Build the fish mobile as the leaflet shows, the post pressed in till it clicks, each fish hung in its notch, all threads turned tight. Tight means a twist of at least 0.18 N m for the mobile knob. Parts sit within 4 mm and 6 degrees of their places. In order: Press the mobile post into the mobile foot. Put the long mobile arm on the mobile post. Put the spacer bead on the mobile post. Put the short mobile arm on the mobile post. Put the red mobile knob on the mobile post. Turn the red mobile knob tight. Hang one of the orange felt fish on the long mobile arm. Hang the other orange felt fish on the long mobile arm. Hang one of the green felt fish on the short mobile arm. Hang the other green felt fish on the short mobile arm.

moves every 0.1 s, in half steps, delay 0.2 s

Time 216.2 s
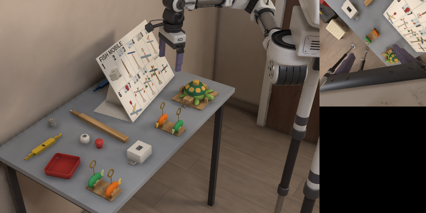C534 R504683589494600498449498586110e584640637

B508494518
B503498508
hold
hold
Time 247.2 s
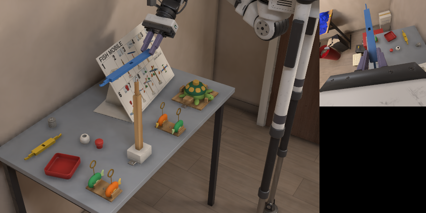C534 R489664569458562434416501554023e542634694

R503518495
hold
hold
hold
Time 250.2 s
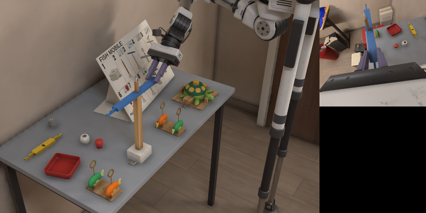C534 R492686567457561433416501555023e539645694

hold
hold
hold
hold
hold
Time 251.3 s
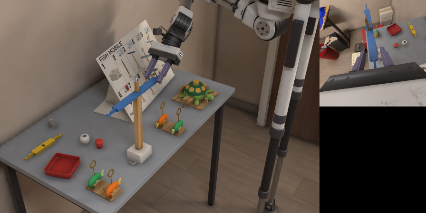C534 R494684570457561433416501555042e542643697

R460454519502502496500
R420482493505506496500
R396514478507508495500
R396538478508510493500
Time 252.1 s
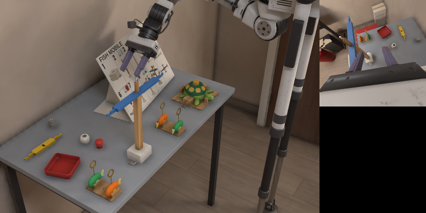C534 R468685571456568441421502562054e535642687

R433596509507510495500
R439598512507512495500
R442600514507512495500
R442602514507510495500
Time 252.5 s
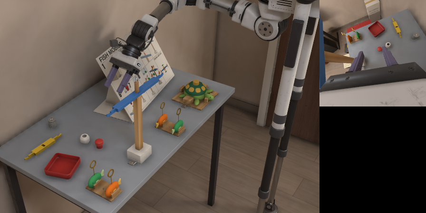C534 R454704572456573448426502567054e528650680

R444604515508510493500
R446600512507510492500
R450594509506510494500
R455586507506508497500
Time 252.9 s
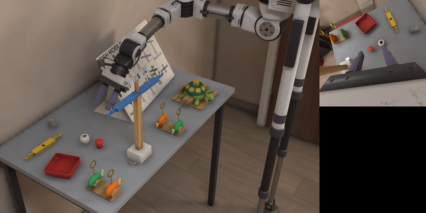C534 R443724575456578455430502572054e524661673

R462572502
R469560499503504499500
R475544496500502500500
R482530495
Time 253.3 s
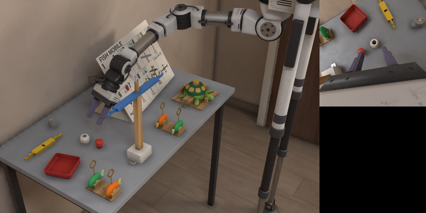C534 R435739575456580459433501574054e521670665

R490514497
hold
R500500500
hold
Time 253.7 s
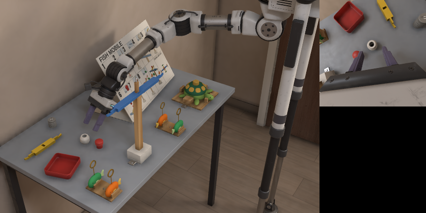C534 R433743574456580459433501575054e520673662

hold
R490516493
R483530486
R478540481
R477538483
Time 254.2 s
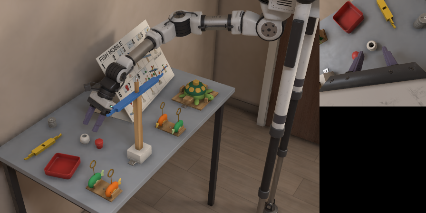C534 R431746573456580459433502575054e520675659

R481532485
R484528487
R488520489
R490516493
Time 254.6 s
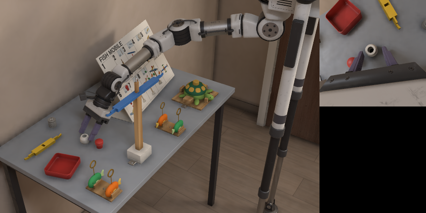C534 R428753570456580459433502575054e519680652

R494508494
hold
hold
hold
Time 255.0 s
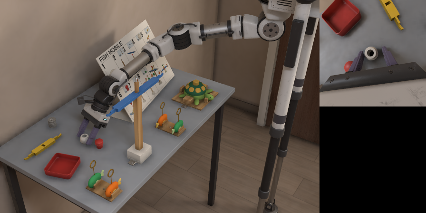C534 R426755569456580459433501575054e519682649

hold
R500500500500500500460
R500500500500500500460
R500500500500500500460
R500500500500500500460
R500500500500500500490
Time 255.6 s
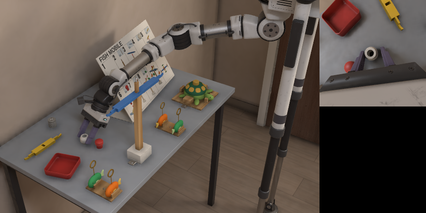C534 R426755569456580459433501575035e519682649

R500500500500500500490
R500500500500500500490
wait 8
R501474498
R502448496
R507416492500496500500
R517404486500490500500
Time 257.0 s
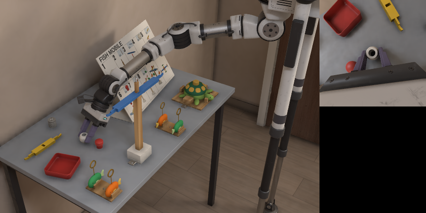C534 R426750569456580459434501575035e519679650

R529396475500482500500
R544398469500476500500
R556400469500474500500
R559400480500474500500
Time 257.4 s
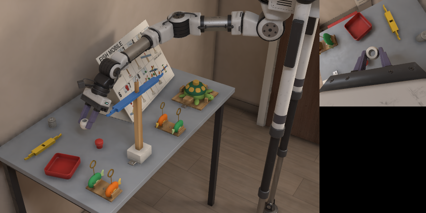C534 R432731564460580455426501567035e518669655

R560398489500474500500
R557396499499474497500
R555394503499474497500
R553394504498472499500
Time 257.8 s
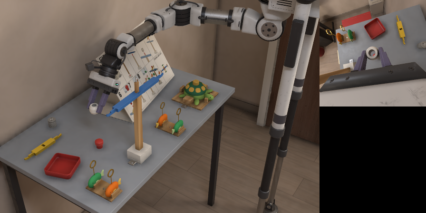C534 R443710562468580448415501553035e520659663

R555394500500472500500
R555396496500474500500
R558396490500474500500
R561400483498474499500
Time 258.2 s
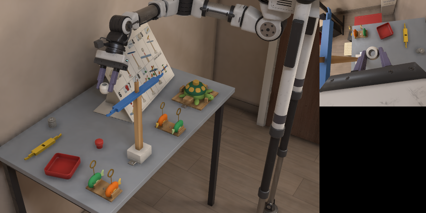C534 R454689562478579443407501537035e523651668

R566404474498474499500
R569414465500474500500
R573432453500476500500
R572454448501478498500
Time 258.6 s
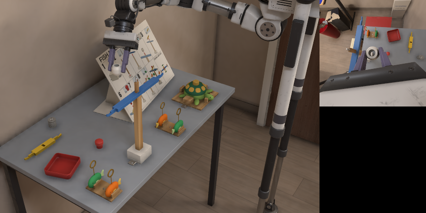C534 R467670558488579440402501520035e524644667

R561488451499484497500
R544512460498490499500
R525528475
R511528488500498500500
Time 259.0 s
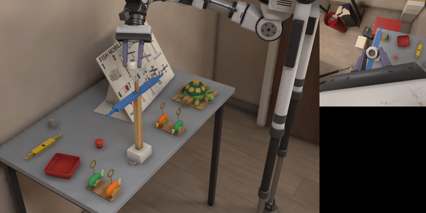C534 R480665548496579439400502508035e523642663

R503520495
hold
hold
hold
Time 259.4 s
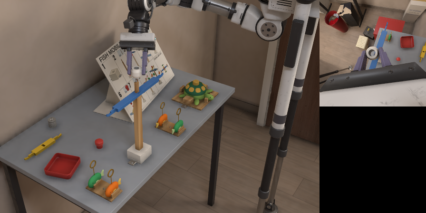C534 R481669547497579439400502507035e522644662

R498502504
R497504505
R497506505
R498508504
R499508502
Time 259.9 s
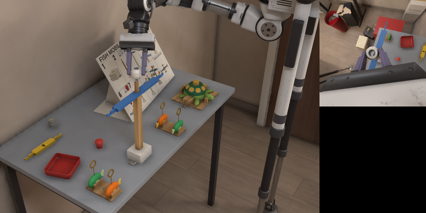C534 R481670547497579439400502507035e522644663

R499508502
R500510500
R500512500
R500514500
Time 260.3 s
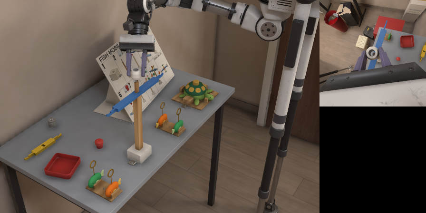C534 R480671548497579439400502507035e522645663

R500516500
R500518500
R500516500
hold
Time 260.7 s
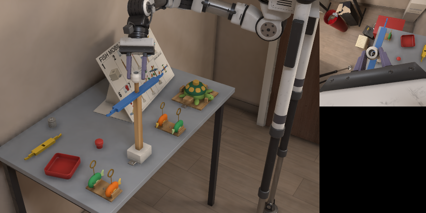C534 R481675548497579439400502507035e522646664

hold
R500500500
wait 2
R500516500
R500530500
R500538500
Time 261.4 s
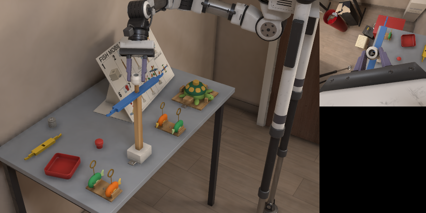C534 R480676548497579439400502507035e522647664

R500532500
R500524500
R500516500
R500508500
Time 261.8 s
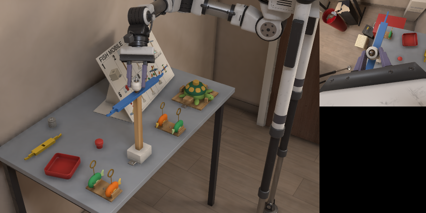C534 R481683548497579439400502507035e522651665

hold
hold
R500500500500500500519
hold
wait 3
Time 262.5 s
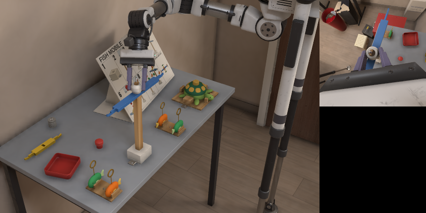C534 R481684548497579439400502507035e522651665

hold
hold
hold
R501480514
R501462532
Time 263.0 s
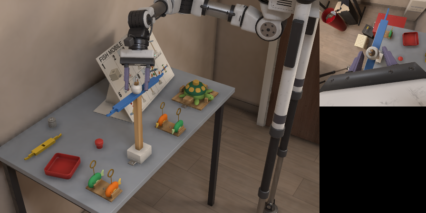C534 R481684548497579439400502507054e522651665

R484456555502500501503
R464472567
R440508568504508497500
R426546560506518497500
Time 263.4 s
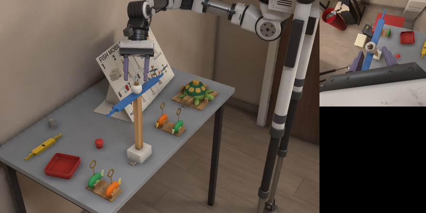C534 R477677557496579439400501507054e524649670

R421574548511528497500
R427588538513532498500
R436596529513532498500
R443600526513532498500
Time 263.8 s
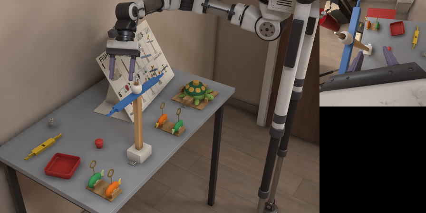C534 R463690567489583446403502524057e524652671

R449598522512530499500
R457592520510528499500
R468576521507520499500
R476560523504512500500
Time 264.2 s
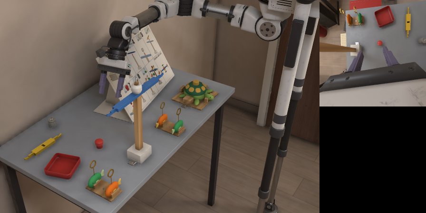C534 R452709572480587456410501543057e522656668

R484536525
R491516525
R498502517
hold
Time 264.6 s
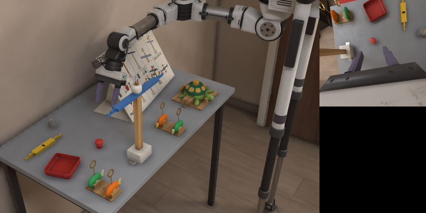C534 R448718576478588458412500548057e522659669

hold
hold
B500502500
B500506499
B500512497
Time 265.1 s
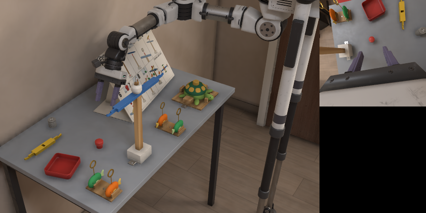C534 R449718577478588458412500548057e522659670

B501518495
B501524493
B501530492
B501535490
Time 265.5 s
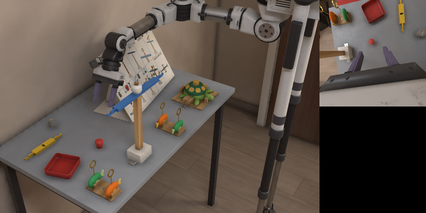C534 R445718574477588459413500549057e520659666

B502539489
B502541488
B502543488
B502545488
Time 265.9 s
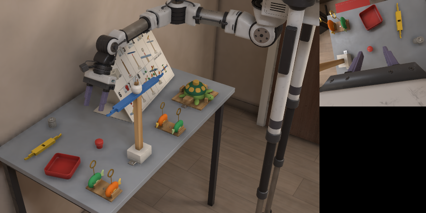C534 R436718568476588459414500551057e514659657

B503545488
B502544488
B502542488
B502539489
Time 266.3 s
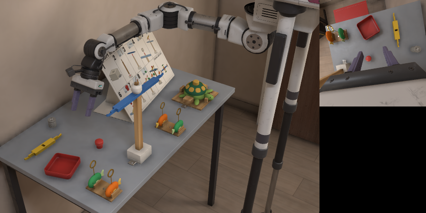C534 R425718560475588460416500554057e506659647

B502535490
B501531492
B501526493
B501520494
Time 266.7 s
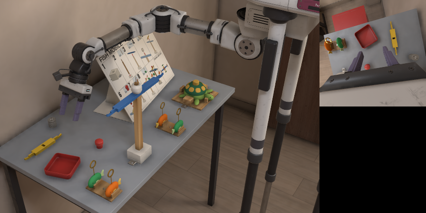C534 R417718554474588461418500557057e500659638

B501514496
B500507498
hold
hold
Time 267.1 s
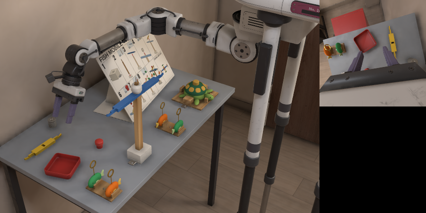C534 R413718552473588461418500558057e497659635

hold
hold
hold
hold
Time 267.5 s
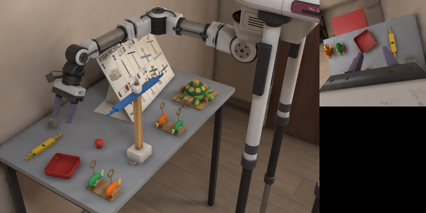C534 R413718552473588461418500558057e497659635

R499502502
R487520511
R472540521
R457564533
R449576540
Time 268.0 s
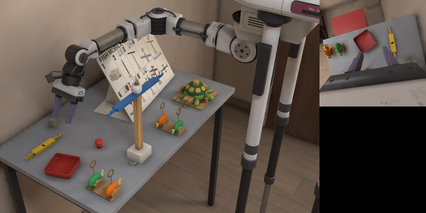C534 R411720553473588461418500558057e497662634

R446582546
R448576542
R454564539
R460552531
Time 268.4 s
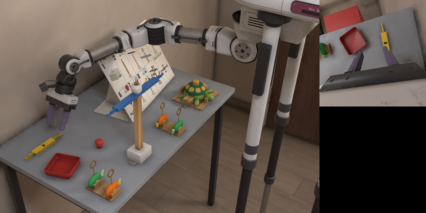C534 R401735561474588461418501557057e494672629

R471538520
R478528511
R489516503
hold
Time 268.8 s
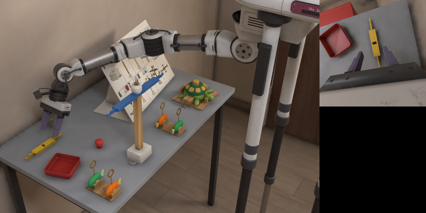C534 R394745566474588461418501557057e493678623

hold
hold
hold
hold
R499500502
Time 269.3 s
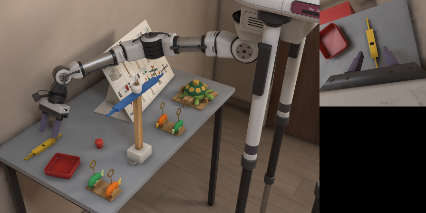C534 R393746566473588461418500558057e493679622

hold
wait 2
R495516493
R490534485
R488542480
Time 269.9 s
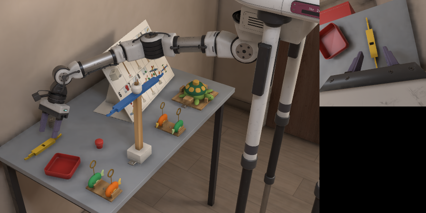C534 R393747566473588461418500558057e492679621

R488538484
R491528488
R493522492
R496510495
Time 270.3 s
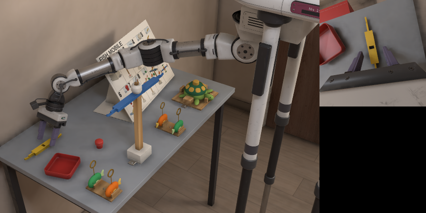C534 R391755563473588461418501557057e491683613

hold
R500500500
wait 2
R500500500501498498460
R500500500501498498460
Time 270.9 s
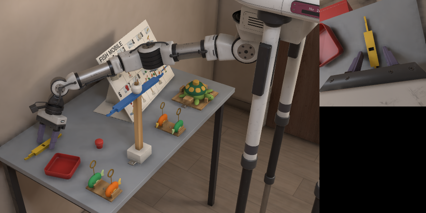C534 R390756562473588461418500557057e491684611

R500500500500500500460
hold
hold
R500500500500500500460
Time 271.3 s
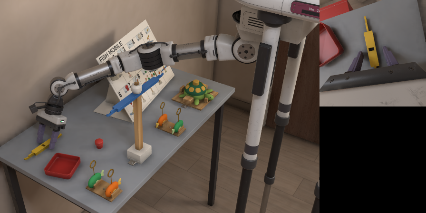C534 R390756562474588461418500557046e491684611

R501500498500500500469
hold
hold
hold
